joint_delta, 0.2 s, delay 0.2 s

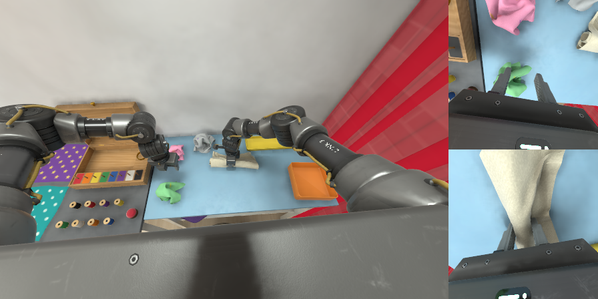R joints 68 1 -117 57 -56 -5 67, 523 -76 18, 0 0 -100, 99 -12 0, 32. L joints 78 32 -106 110 -71 -22 159, 452 218 151, 9 1 -100, -13 -99 -2, 49. Torso joints 866. Base. Head -5 57. Camera 120 -6 789, 54 -5 -84, -9 -100 0

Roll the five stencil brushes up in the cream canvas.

R499500499497500502498489 L500500500498500501499500 B500500500 E501500
